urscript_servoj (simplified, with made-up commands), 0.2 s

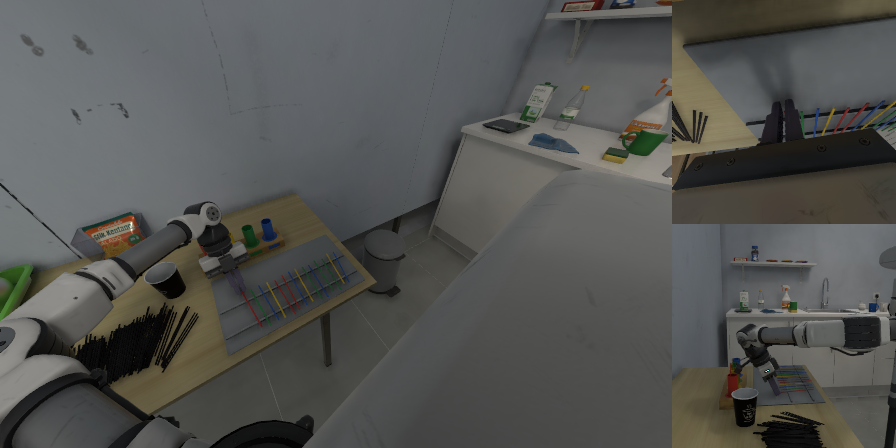R joints -35 95 98 90 65 97 127, 694 -94 20, -43 1 -90, -3 -100 0, 5. Torso joints 517. Base. Camera 234 -56 568, 58 -50 -64, -66 -75 0
servoj([-0.6041, 1.6536, 1.7172, 1.5741, 1.1359, 1.6907, 2.2152])
rq_move(243)
set_torso([0.517])
set_base([0.000, 0.000, 0.0000])

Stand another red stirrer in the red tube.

servoj([-0.6038, 1.6512, 1.7182, 1.5741, 1.1367, 1.6879, 2.2167])
rq_move(255)
set_base([0.000, 0.000, -0.0001])
